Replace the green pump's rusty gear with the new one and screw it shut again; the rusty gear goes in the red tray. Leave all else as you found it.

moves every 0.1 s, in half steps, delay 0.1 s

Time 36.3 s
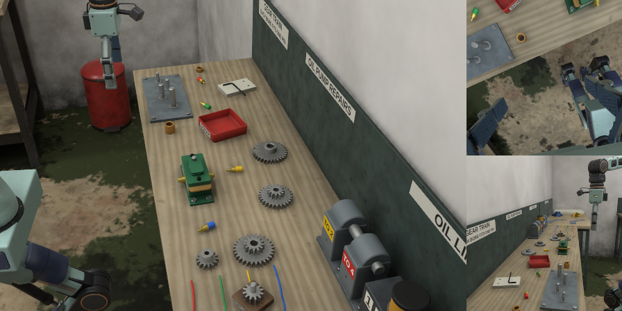C536 R425647542500600500508500400138e372568471

hold
B501502500
B504506500
B509512500
B514518499
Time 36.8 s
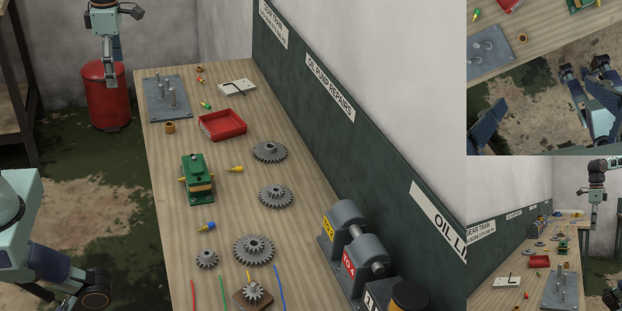C536 R425647543500600500508500400138e373568472

B518523499
B521527499
B523531499
B524533499
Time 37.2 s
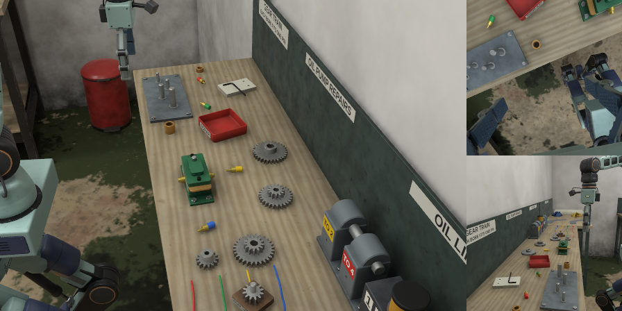C536 R433647555500600500508500400138e380568483

B526535499
B526535499
B526534499
B524532499
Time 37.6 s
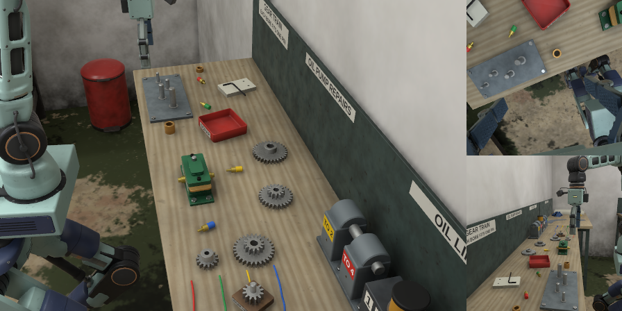C536 R444647571500600500507500400138e390568499

B522529499
B519526499
B516521500
B512516500
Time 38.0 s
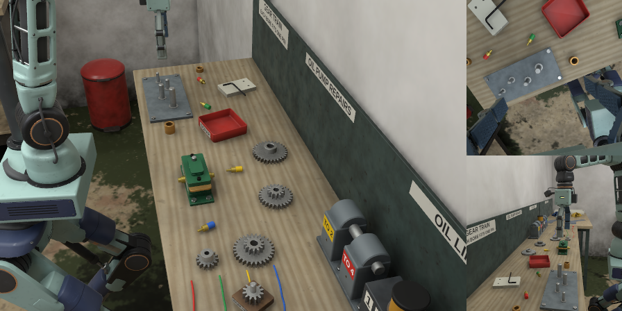C536 R452647584500600500507500400138e399568513

B508511500
hold
hold
hold
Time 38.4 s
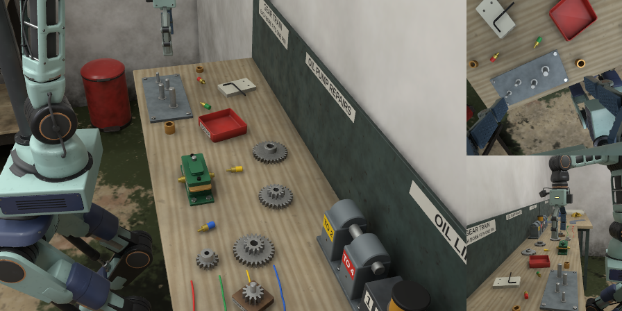C536 R455647588500600500507500400138e402568518

hold
hold
hold
R527500510500512500460
R560500520500524500460
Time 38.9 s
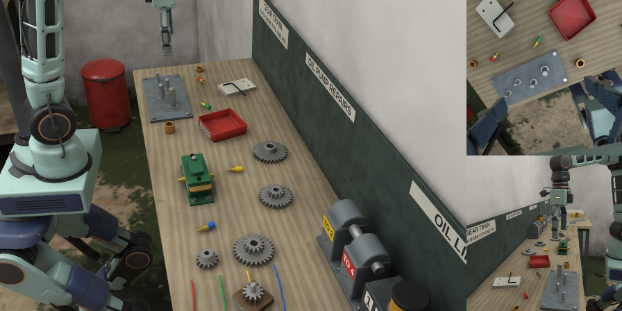C536 R454647588500600500507500400138e402568518

R589502528500534500460
R604500535500544500460
R614500539500548500460
R616502538502548499460
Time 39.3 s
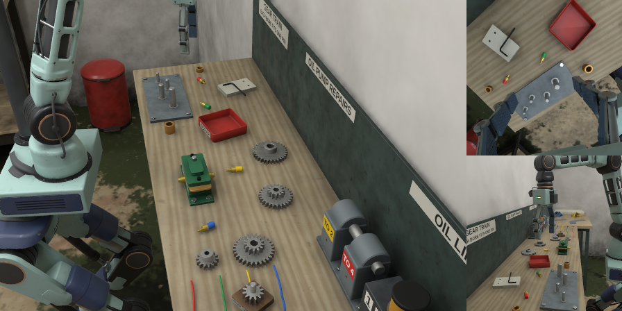C536 R472647593500600499482499402099e417572526

R613506538502548499460
R610516537502548499460
R592542533502544499500
R568564524500542497500
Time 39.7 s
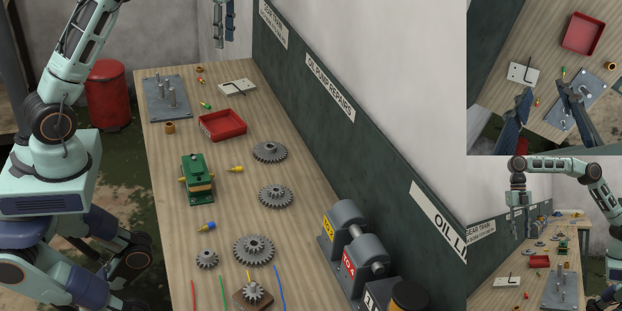C536 R497649602499600500447499415041e436586539

R544580515500540497500
R519588508502536499500
R504590502502536499500
R500586500500534497500
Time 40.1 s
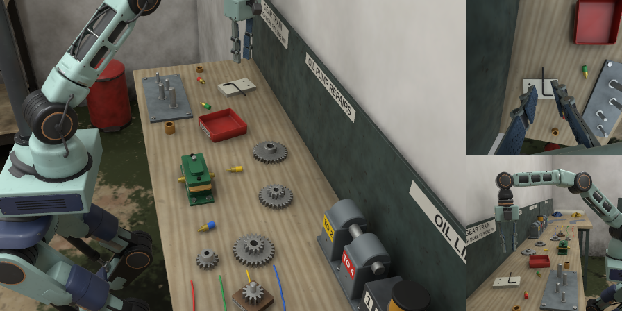C536 R508666605499600500424499435030e444595545

R500572500500528497500
R500552500500522500500
R500528500500512500500
hold
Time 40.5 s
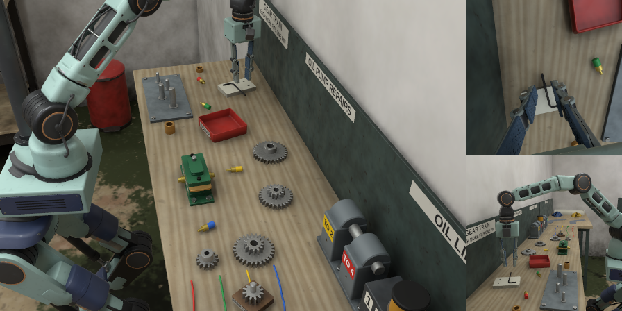C536 R508682605500600500411500454030e444596547

hold
hold
R500524500500500500484
R503546500
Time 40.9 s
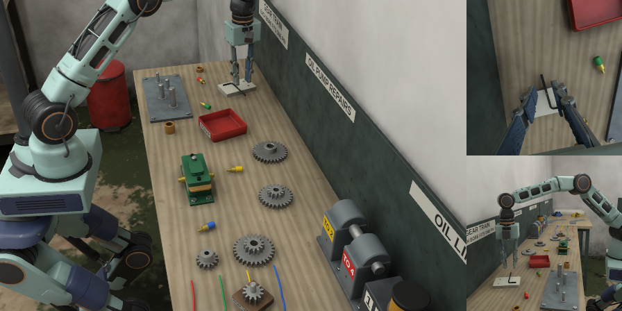C536 R508683605500600500411500455030e444596547

R503552500
R501540502
R500522500
hold
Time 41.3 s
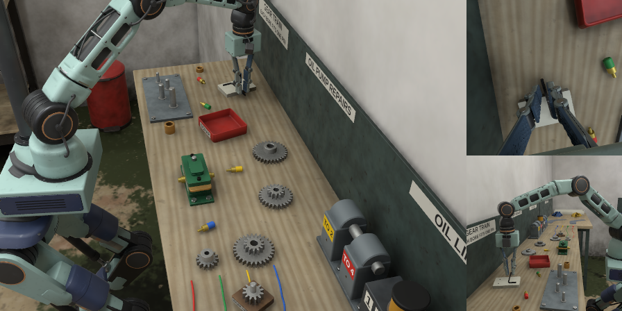C536 R508692605500600500411500455014e446598548

hold
hold
R500500500502500499486
hold
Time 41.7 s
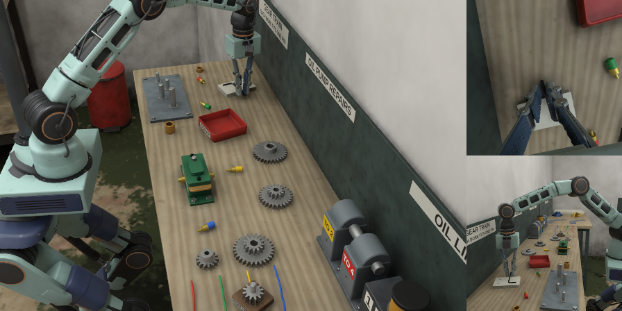C536 R508693605500600500411500455014e446599548

R500500500500500500500
hold
hold
hold
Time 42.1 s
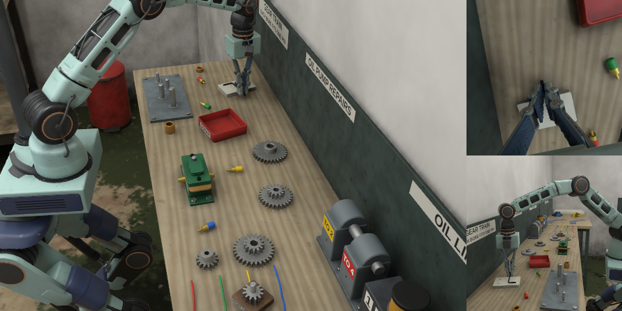C536 R508693605500600500411500455004e446598548

R500498500500496500500
R505488504500476500500
R510476507500452500500
R511476512500428500500
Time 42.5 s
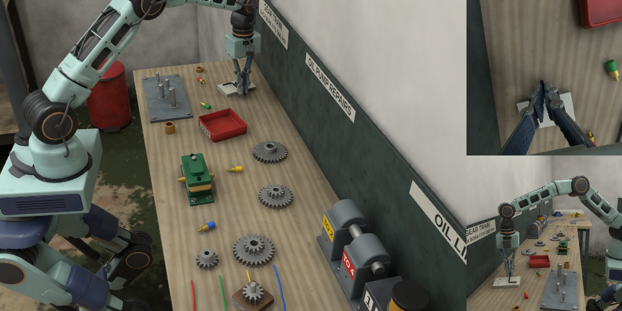C536 R509692605501600500414500448004e446598548

R509482516500412500500
R506486518500406500500e521518494
R502490519500404500500e519518496
R497490520500406500500e513514498
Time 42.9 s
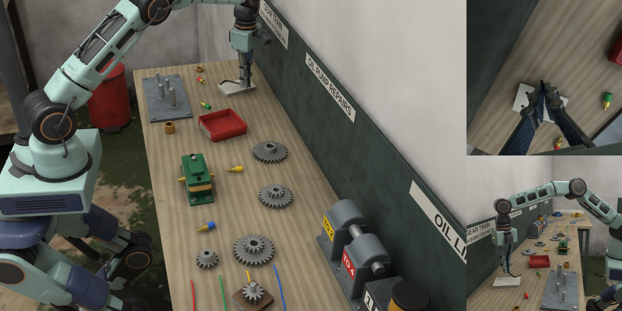C536 R511688609500600500461500408004e450602547

R491492522500406500500
R487494520500404500500
R483496518500404500500
R479498518500404500500
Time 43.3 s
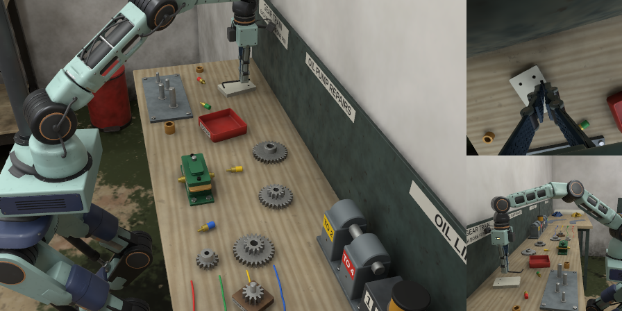C536 R509686613500600500532500405004e452604547

R475498516500406500500
R473500510500406500500
R470498507500404500500
R471500504500404500500
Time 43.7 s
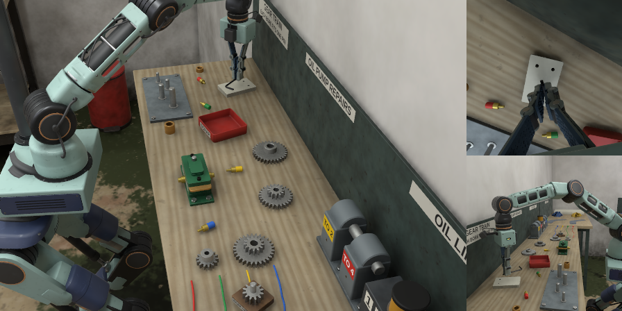C536 R504686616500600500587499451004e452604546

R468502501500404500500e506494478
R468502497500406500500
R470500493500406500500
R470502490500404500500
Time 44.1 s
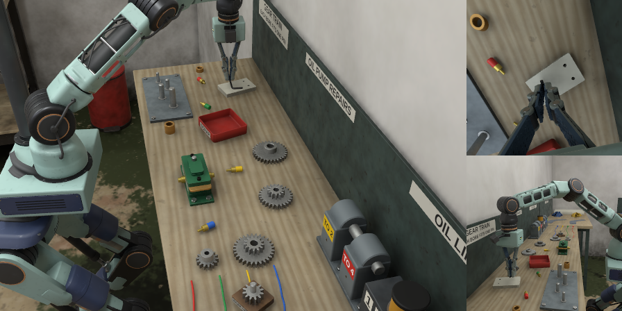C536 R497686617501600500598499521004e453602542

R472506486498404501500
R477508482498404501500
R481508482498404501500
R486510478501404502500e519504466
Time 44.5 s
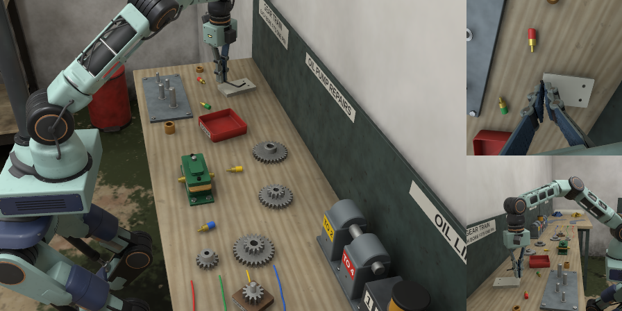C536 R491687614501600500558500581004e454600536

R490512477500406500500e522508463
R496514478500406500500
R500516480498410501500
R504520485498434501500
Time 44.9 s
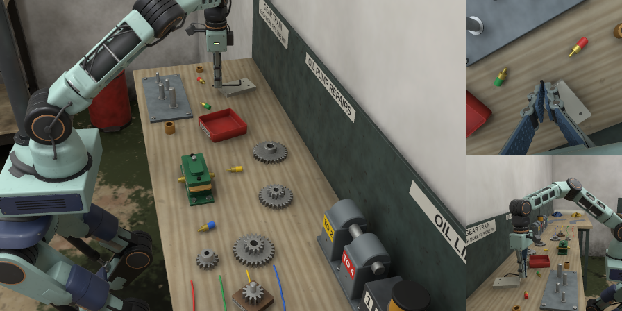C536 R489690609501600500489500599004e458601528

R503520490500462500500
R500512497502482499500
hold
hold
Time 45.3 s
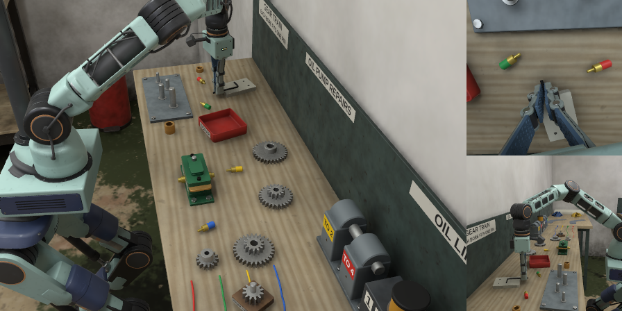C536 R489693607500600500455500590004e461604526

hold
R500502500500500500514
hold
hold
hold
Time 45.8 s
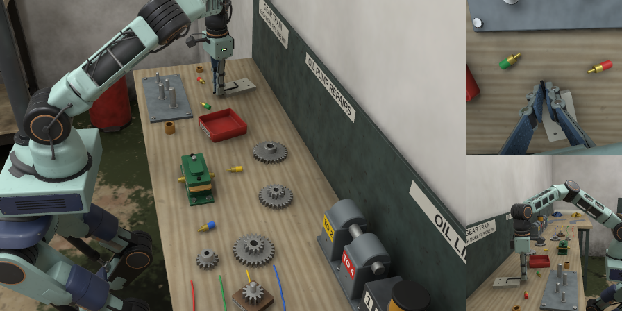C536 R489694607501600500455500589013e461604526

hold
hold
R500486500501500502500
R500464500505500504500
R500446500517500510500
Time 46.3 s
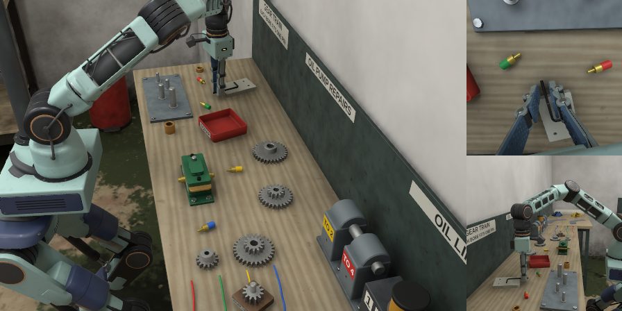C536 R489693607500600501455499589020e461603525

R499438498532500516500
R508450484541498522500
R518476467545498524500e529534378
R521504464541500522500
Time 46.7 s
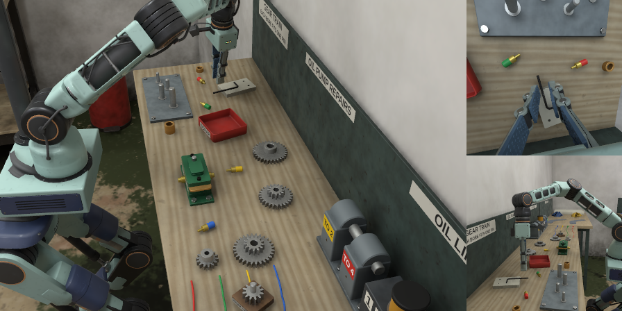C536 R489681606490597521456476587020e462602511

R513528478533500518500
R502532496518500511500
R500516500506500505500
hold
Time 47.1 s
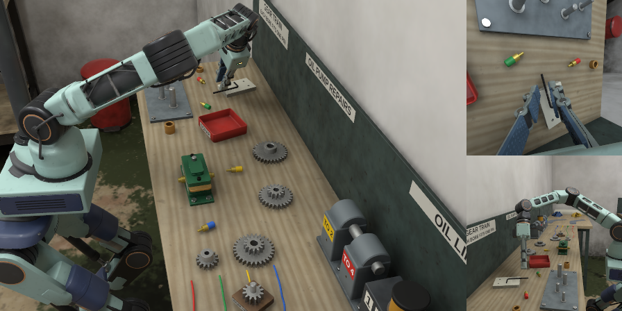C536 R492685601478587544461451578020e467612493

R500500500
hold
R498512504500502500494
R495530514
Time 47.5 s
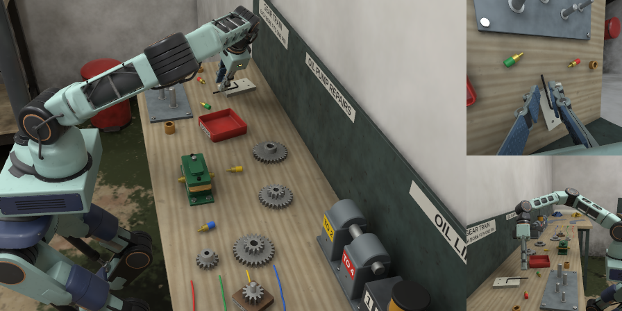C536 R492685601478587544461450577020e468613492

R492540519500502500500
R490538520
R492526513
hold
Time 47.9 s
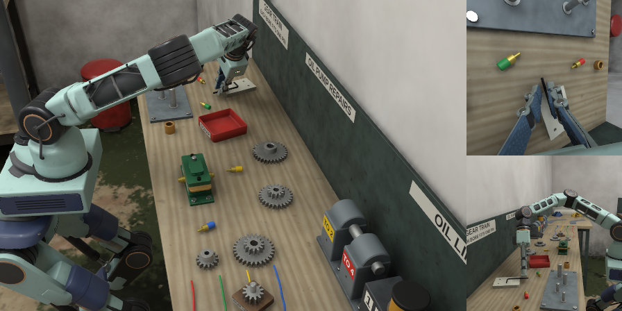C536 R491692604478587545462450578014e469615495

R500502500
hold
hold
R500500500500500500486
hold
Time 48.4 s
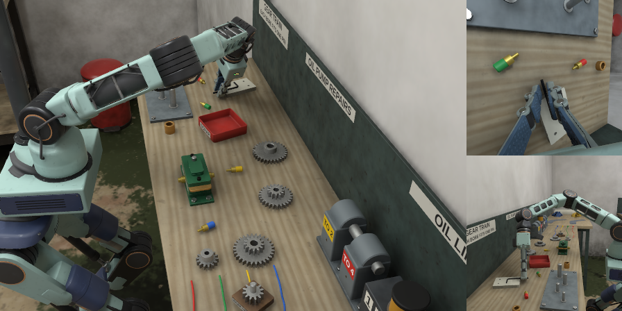C536 R490694605478587545462450578014e470615495

hold
hold
hold
hold
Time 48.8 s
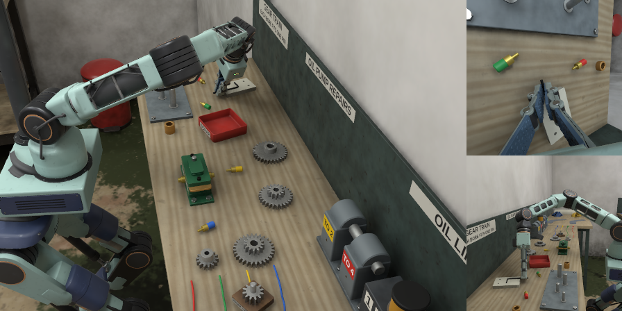C536 R490694605478587545462450578004e470615495

R500486500500502500500
R498462501500506503500
R492438499499512506500
R487426492498520511500
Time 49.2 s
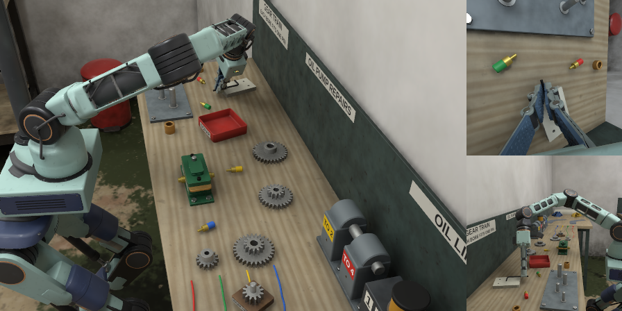C536 R490690605479587545464450579004e468613495

R479428476499530518500
R472436453498540524500
R468448434496550531500
R466462425496558538500
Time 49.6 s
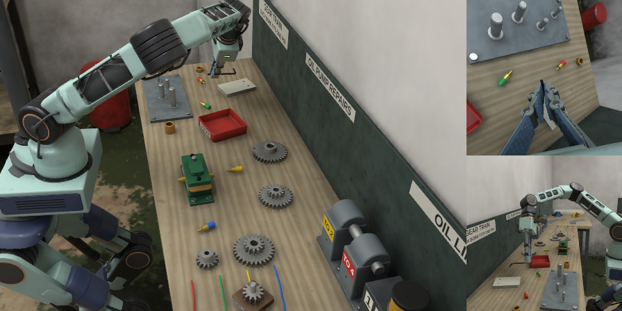C536 R486675600479584549489448585004e460603488

R472470423496564545500
R480472423494568549500
R489472426494570555500
R499470426494574559500
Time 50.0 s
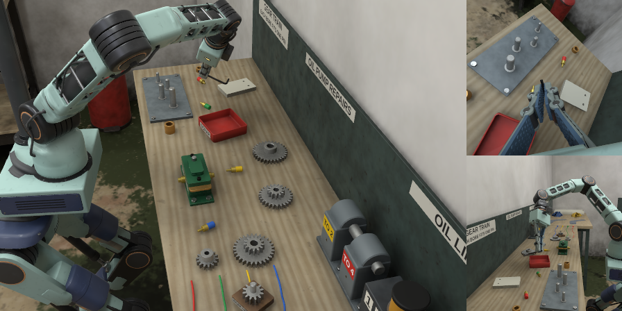C536 R480667583479579557545456577004e445593473

R512472423493572560500
R521474422494570562500
R529478416495568564500
R536484408495566566500
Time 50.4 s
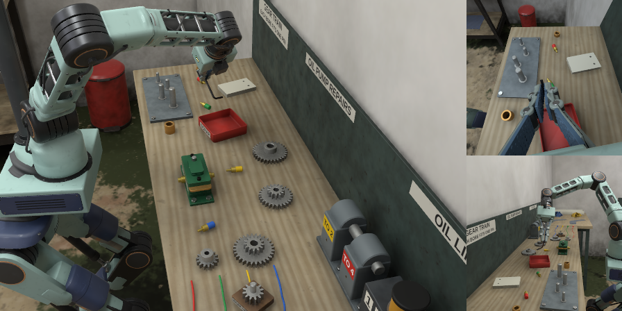C536 R481660566479572566592492538004e431588465

R541492402495564566500
R542500393495560566500
R540506390495554564500
R536512388495550564500
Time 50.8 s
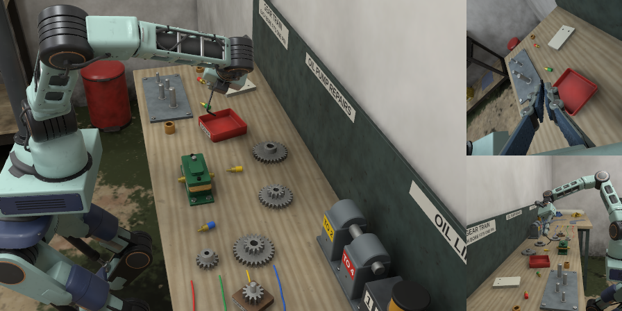C536 R489658544480563575591541490004e426588461

R530516387497546560500
R526520385496542555500
R521524384496536551500
R514526385496532548500
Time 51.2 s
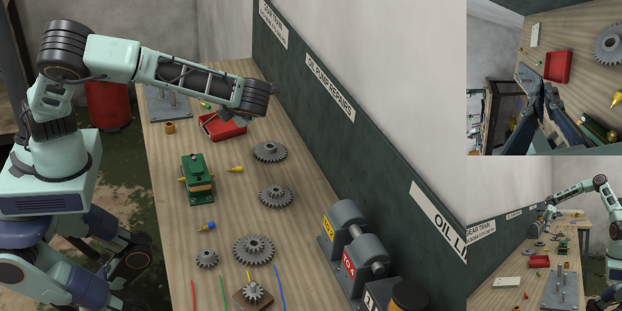C536 R496661518481556581554575462004e427593455

R509526386498528544500e512540466
R503524390498524537500e509542466
R499526408498516527500
R497530442498506514500
